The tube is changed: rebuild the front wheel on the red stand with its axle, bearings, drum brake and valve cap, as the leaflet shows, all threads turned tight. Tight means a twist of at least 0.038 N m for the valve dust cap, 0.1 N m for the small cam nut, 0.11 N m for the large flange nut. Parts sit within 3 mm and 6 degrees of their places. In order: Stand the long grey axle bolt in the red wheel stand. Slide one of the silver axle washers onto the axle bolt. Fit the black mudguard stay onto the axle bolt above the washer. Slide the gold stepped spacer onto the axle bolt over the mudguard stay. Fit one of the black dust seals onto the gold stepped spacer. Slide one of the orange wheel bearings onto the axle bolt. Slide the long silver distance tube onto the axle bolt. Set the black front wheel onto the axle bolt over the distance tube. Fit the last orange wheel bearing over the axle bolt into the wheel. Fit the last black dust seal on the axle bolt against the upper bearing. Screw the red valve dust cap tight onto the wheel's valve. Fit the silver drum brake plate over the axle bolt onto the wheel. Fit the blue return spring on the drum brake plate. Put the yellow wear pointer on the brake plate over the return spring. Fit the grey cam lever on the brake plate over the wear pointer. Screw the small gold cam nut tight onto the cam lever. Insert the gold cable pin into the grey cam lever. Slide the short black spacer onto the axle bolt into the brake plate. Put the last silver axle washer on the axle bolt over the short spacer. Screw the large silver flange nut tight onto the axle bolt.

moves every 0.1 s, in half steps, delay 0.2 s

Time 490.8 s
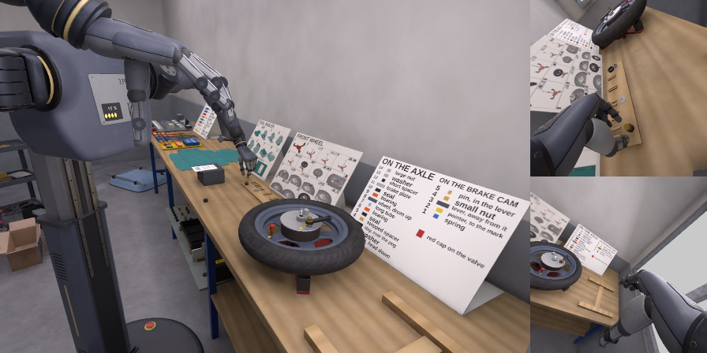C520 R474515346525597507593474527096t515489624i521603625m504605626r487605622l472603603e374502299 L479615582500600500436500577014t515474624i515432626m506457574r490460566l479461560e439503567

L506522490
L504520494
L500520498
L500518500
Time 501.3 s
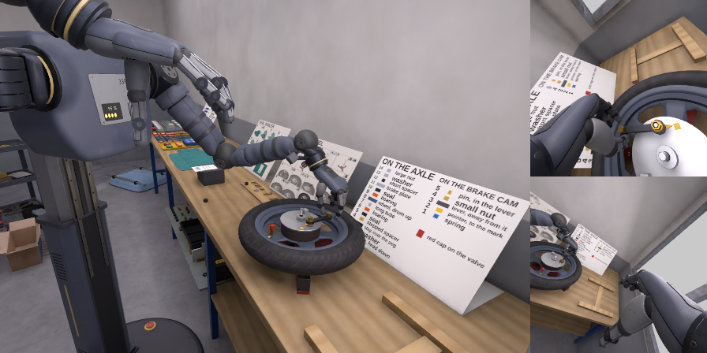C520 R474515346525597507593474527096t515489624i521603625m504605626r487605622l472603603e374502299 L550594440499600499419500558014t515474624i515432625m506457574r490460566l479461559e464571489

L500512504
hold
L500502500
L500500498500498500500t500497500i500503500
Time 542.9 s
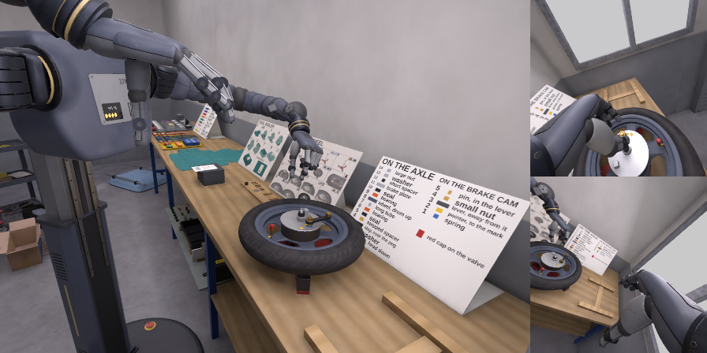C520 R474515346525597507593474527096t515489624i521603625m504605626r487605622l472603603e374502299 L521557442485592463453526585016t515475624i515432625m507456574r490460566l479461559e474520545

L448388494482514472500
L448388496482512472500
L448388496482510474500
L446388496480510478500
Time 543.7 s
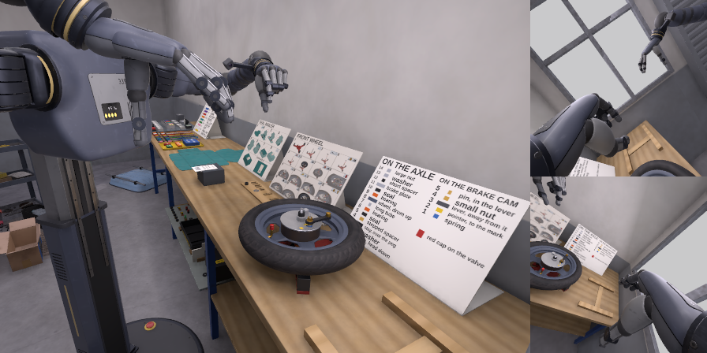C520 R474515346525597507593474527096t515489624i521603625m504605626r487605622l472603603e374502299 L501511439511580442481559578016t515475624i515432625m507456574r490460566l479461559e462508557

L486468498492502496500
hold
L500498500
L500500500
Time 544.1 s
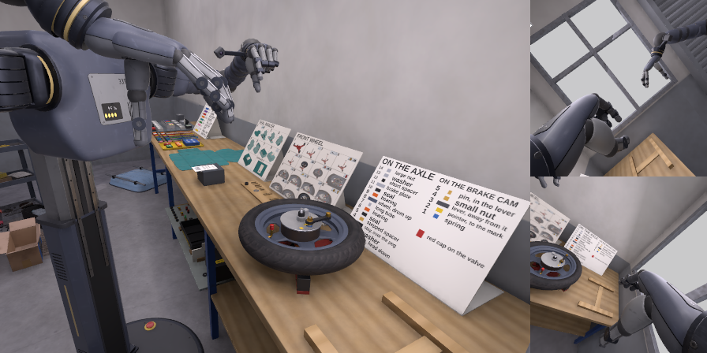C520 R474515346525597507593474527096t515489624i521603625m504605626r487605622l472603603e374502299 L497503439513577437485564575016t515475624i515432625m507456574r490460566l479461559e461507557

hold
hold
L496494496496502498500
L492482488490506496500
L490470482482508494500e508500494
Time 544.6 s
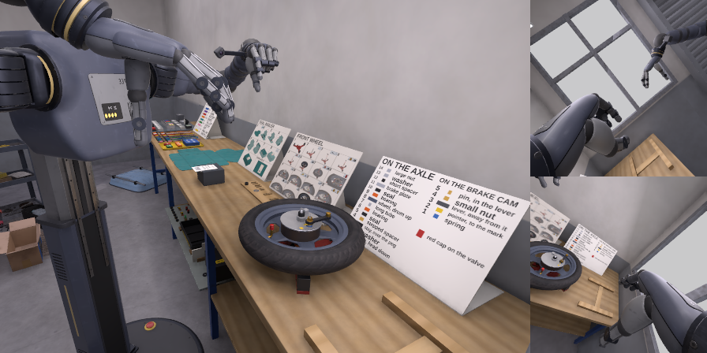C520 R474515346525597507593474527096t515489624i521603625m504605626r487605622l472603603e374502299 L497502439513576436486565574016t515475624i515432625m507456574r490460566l479461559e461507557

L490460476474508490500e506500498
L490448474466506488500e510506492
L494440474460502490500e512508492
L506436480458496490500e514512490
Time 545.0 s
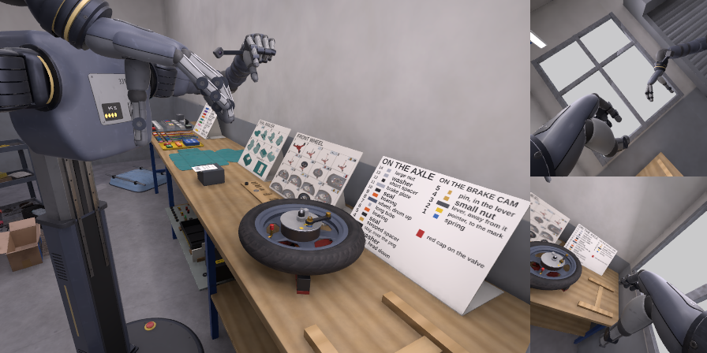C520 R474515346525597507593474527096t515489624i521603625m504605626r487605622l472603603e374502299 L494491432514558420495581558016t515475624i515432625m507456574r490460566l479461559e463508556

L520436486458486492500e516516488
L536442492460476496500e518514484
L550454500466468500500e518514482
L562476504476460506500e518516484
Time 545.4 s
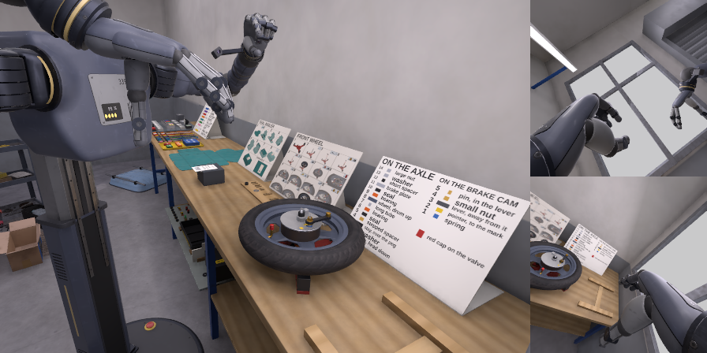C520 R474515346525597507593474527096t515489624i521603625m504605626r487605622l472603603e374502299 L501477429528531409494595531016t515475624i515432625m507456574r490460566l479461559e466510554

L570502508488456512500e518520484
L570526512500456516500e516516482
L566548514512458518500e512516488
L554562514522462520500e512514486
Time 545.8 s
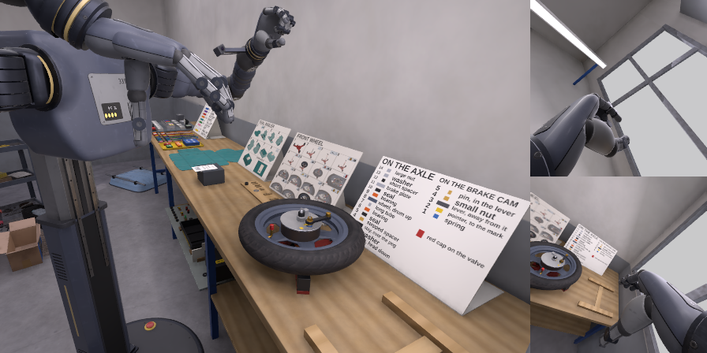C520 R474515346525597507593474527096t515489624i521603625m504605626r487605622l472603603e374502299 L517479432552530420477595521016t515475624i515432625m507456574r490460566l479461559e470514550

L540574512528468522500e512514486
L526576510532474522500e512512488
L516572508532482520500e510510490
L506560508528488516500e508508490
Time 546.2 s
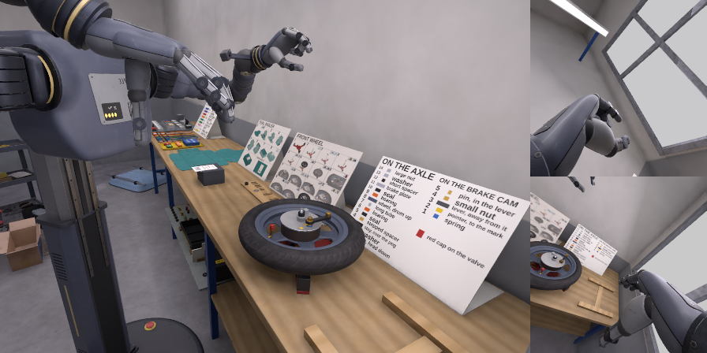C520 R474515346525597507593474527096t515489624i521603625m504605626r487605622l472603603e374502299 L525496435561554442456584532016t515475624i515432625m507456574r490460566l479461559e472517547

L502546508522492512500e506506492
L498528504514496508500e504502496
L498512502506500504500e500500500
L498504500502500502500
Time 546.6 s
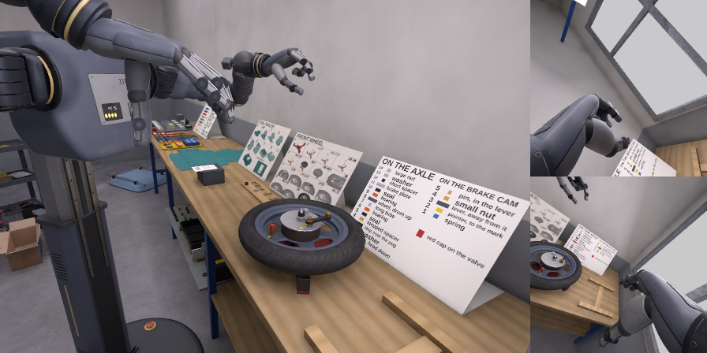C520 R474515346525597507593474527096t515489624i521603625m504605626r487605622l472603603e374502299 L526505437559566453448575541016t515475624i515432625m507456574r490460566l479461559e474518546

hold
L500498500
hold
Lt500501500i499497501
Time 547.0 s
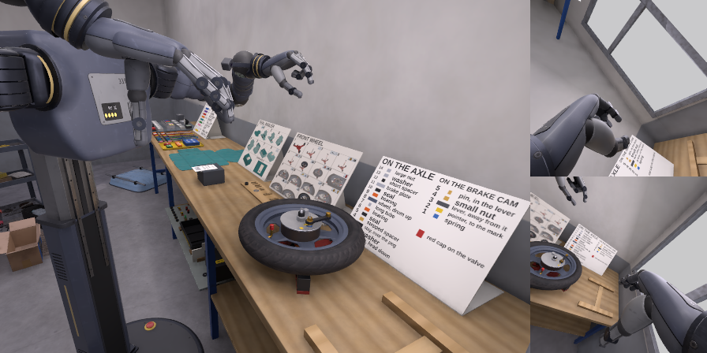C520 R474515346525597507593474527096t515489624i521603625m504605626r487605622l472603603e374502299 L525505437558567454448574542016t515475624i515432625m507456574r490460566l479461559e474518546

Lt500510502i499488502
Lt500523502i499475501
Lt500531499i500473499
Lt500526496i501477496
hold
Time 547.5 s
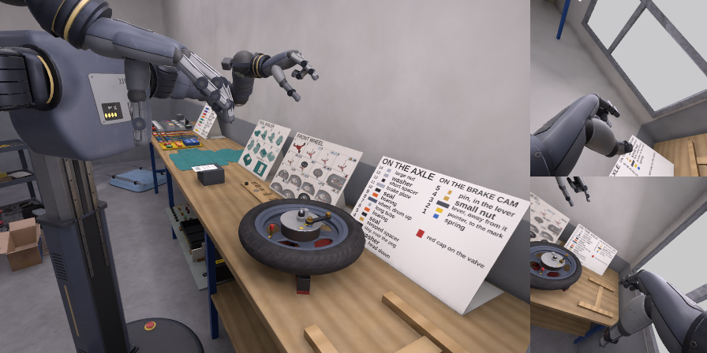C520 R474515346525597507593474527096t515489624i521603625m504605626r487605622l472603603e374502299 L525505437558567454448574542051t515498626i514407627m507456574r490460566l479461559e474518546

hold
hold
hold
hold
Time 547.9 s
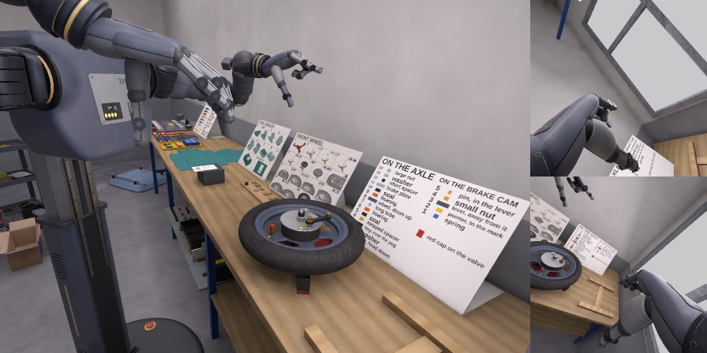C520 R474515346525597507593474527096t515489624i521603625m504605626r487605622l472603603e374502299 L525505437558567454448574541070t515513623i515399625m507456574r490460566l479461559e474518546

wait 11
L500516518502502502500t500491502i500502500
L498534540506502506500t501484501i500511500
L496552564508504510500t500484498
L496566582510504512500t500488493i500506498
L496578594512504514500t500488486i500509487
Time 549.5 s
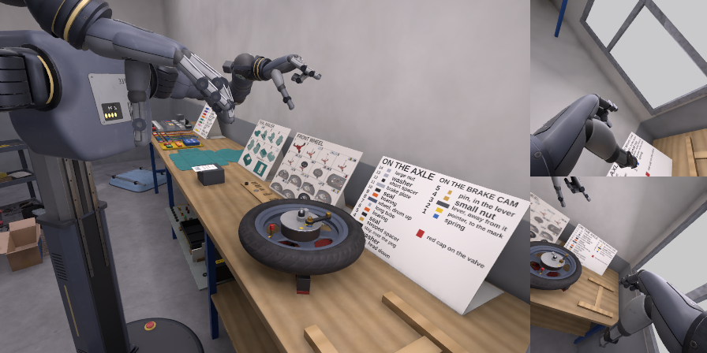C520 R474515346525597507593474527096t515489624i521603625m504605626r487605622l472603603e374502299 L525510443556570455446572544053t515500624i515408627m507456574r490460566l479461559e465515554

L496582596512506516500t501490485i501511482
L496582596512506516500t501489490i501509485
L496580594512506516500t500495496i501509494
L498572582512504514500t500495499i500504499
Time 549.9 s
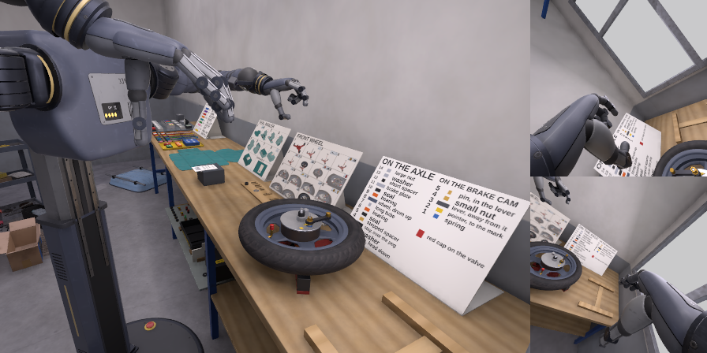C520 R474515346525597507593474528096t515489624i521603625m504605626r487605622l472603603e374502299 L524528464546579460441561552031t516485609i516421611m507456574r490460566l479461559e445501566

L498560570510504510500t500496499i500505500
L496558566510504510500t500498499i500501499
L498556564510502510500i500502500
L498556564510502510500t500502500i500502500
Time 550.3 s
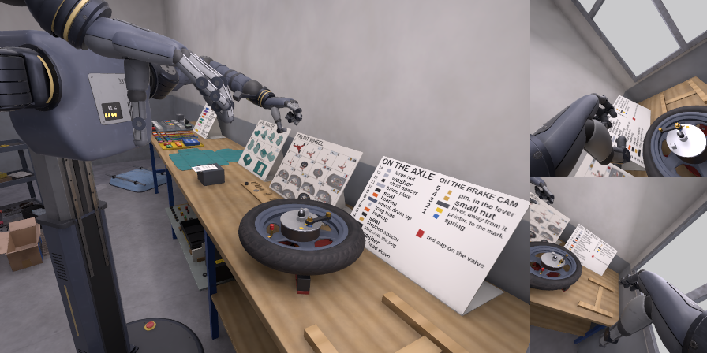C520 R474515346525597507593474527096t515489624i521603625m504605626r487605622l472603603e374502299 L523543481537586465438551559021t516478607i517428608m507456574r490460566l479461559e437489567

L496560568510504510500t501498500i501506499m500500498r500500498l500499498
L496572580512506512500t500498500i500501500m499500500r499500500l500499500
L496580590514506514500i500498500l500500501
L496584596514504514500r500500501
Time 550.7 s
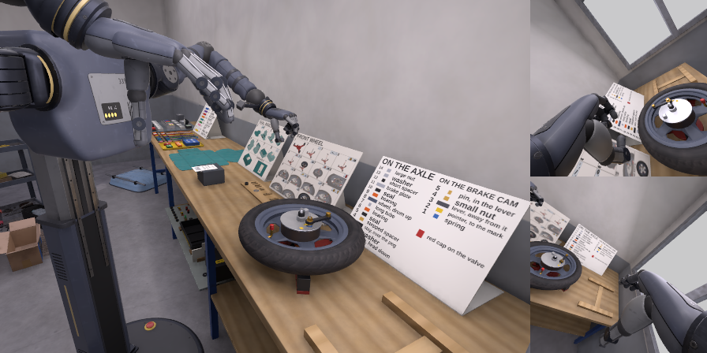C520 R474515346525597507593474527096t515489624i521603625m504605626r487605622l472603603e374502299 L522557496530591471436542564018t517478606i517432607m507456573r490460565l478461558e440477563

L494584598514504514500i500499500m500500501
L490586596514504514500
L484586592514504512500t501500500
L474584590514504512500
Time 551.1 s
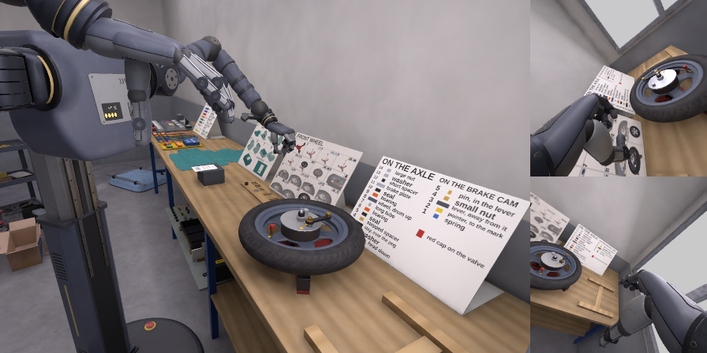C520 R474515346525597507593474527096t515489624i521603625m504605626r487605622l472603603e374502299 L520578521518596480434526571018t516476606i517429607m506456574r490460566l478461560e448478560

L464586588512504512500
L456586584512504510500
L448584580512504508500
L440582576510502508500
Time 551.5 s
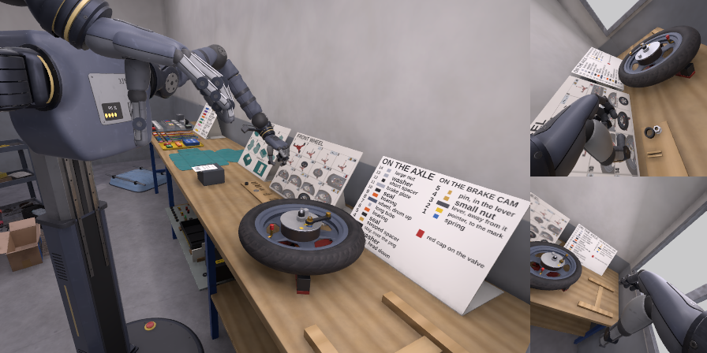C520 R474515346525597507593474527096t515489624i521603625m504605626r487605622l472603603e374502299 L512597540509599489435514575018t517476606i517430607m506456574r490460566l478461560e451488562

L434580570508502506500
L436574564508502506500
L444566556508502506500
L458548542506502504500
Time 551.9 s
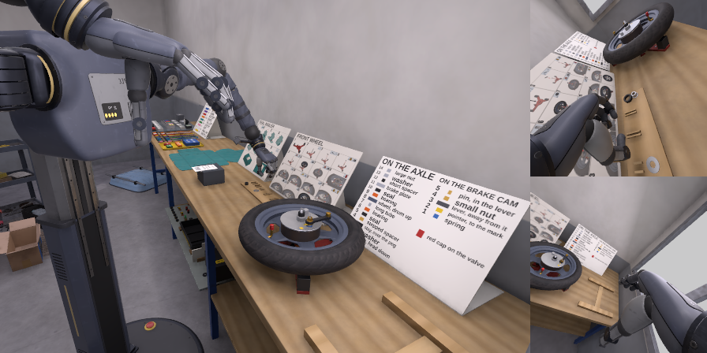C520 R474515346525597507593474527096t515489624i521603625m504605626r487605622l472603603e374502299 L500612554504600494436507577018t517476606i517430607m506456574r490460566l478461560e447500565

L474530526504502502500
L488514514
hold
hold
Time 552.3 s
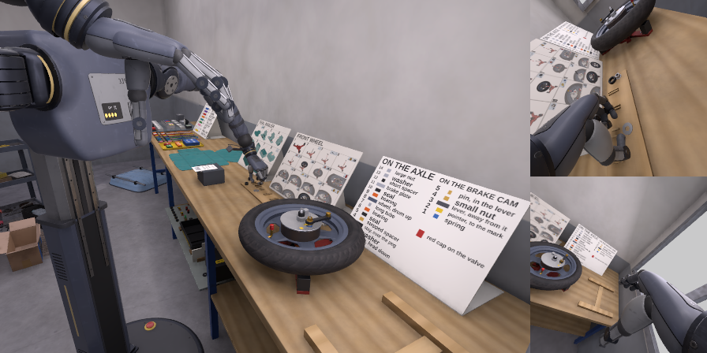C520 R474515346525597507593474527096t515489624i521603625m504605626r487605622l472603603e374502299 L492622563502600498437503578018t517476606i517430607m506456574r490460566l478461560e445507566

hold
hold
L508514492
L512528486
L508532490500498500500
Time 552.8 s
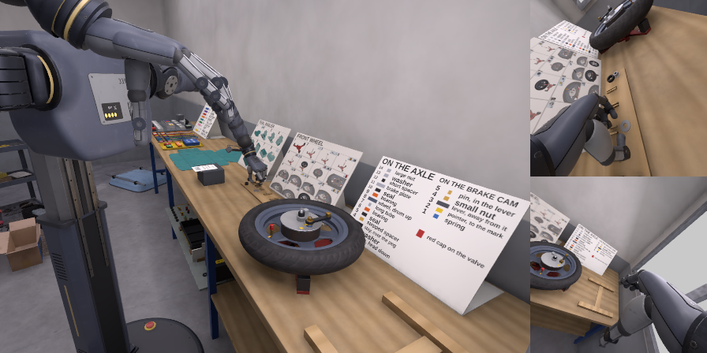C520 R474515346525597507593474527096t515489624i521603625m504605626r487605622l472603603e374502299 L492622563502600498437503578018t517476606i517430607m506456574r490460566l478461560e444508566

L504526496
L502520498
L500512500
L498506500
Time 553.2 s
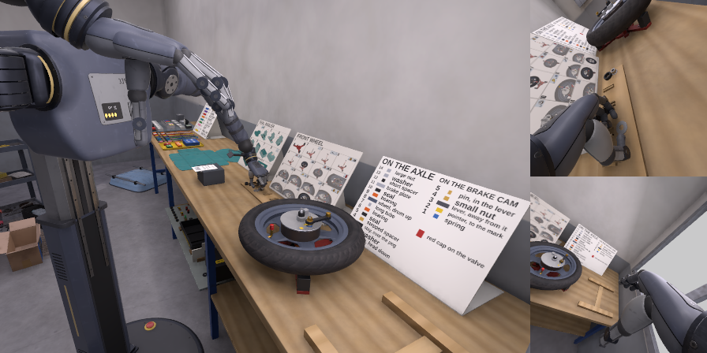C520 R474515346525597507593474527096t515489624i521603625m504605626r487605622l472603603e374502299 L494629561502600498436503577018t517476606i517430607m506456574r490460566l478461560e442515566

hold
Lt500501501
hold
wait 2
Lt500497501i500504500
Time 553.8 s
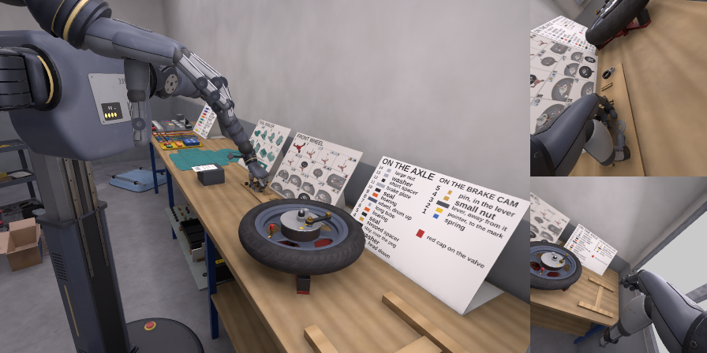C520 R474515346525597507593474527096t515489624i521603625m504605626r487605622l472603603e374502299 L494629561502600498436503577018t517476606i517430607m506456574r490460566l478461560e442516566

Lt500496501
Li501505500
Lt501497500i501505500
Lt501497500
L502504498t501497500i500505500
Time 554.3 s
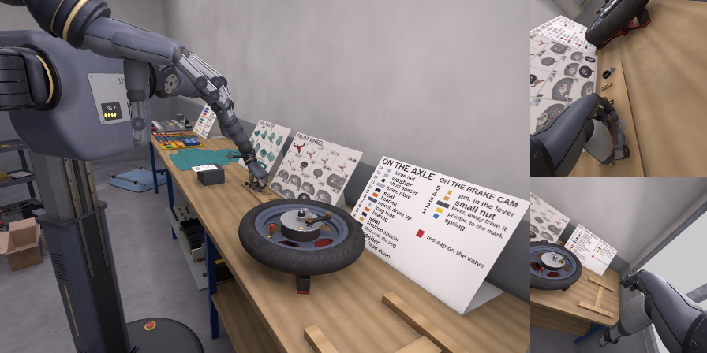C520 R474515346525597507593474528096t515489624i521603625m504605626r487605622l472603603e374502299 L493629561502600498436502577013t517474606i518436608m506456574r490460566l478461560e442516566

Lt500496500i500505500
Lt499500500i499500500
Lt500497499i500502499m500500499r500500499l501500499
Li501503498m500500497r500500497l501500497
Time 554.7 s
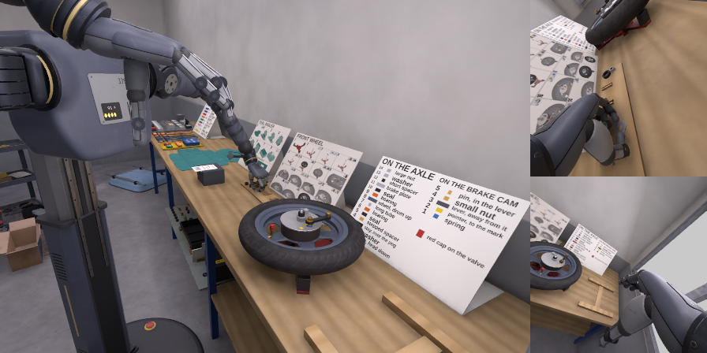C520 R474515346525597507593474527096t515489624i521603625m504605626r487605622l472603603e374502299 L493629561502600498436502577011t517473607i518438608m506456574r490460566l478461560e442516566

Lt501496498i501504498
Lm500500497r500500497l501500497
Lt500497499m500500497r500500497l501500497
hold
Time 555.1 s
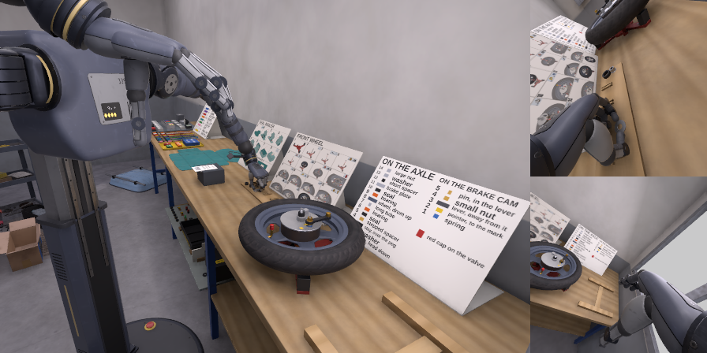C520 R474515346525597507593474527096t515489624i521603625m504605626r487605622l472603603e374502299 L494629561502600498436502577011t518472606i518436608m506456570r490460562l479461556e442516566

Lm500500497r500500497l500500498
L500502496
L500486496m500500497r500499498l500499499
L500470494
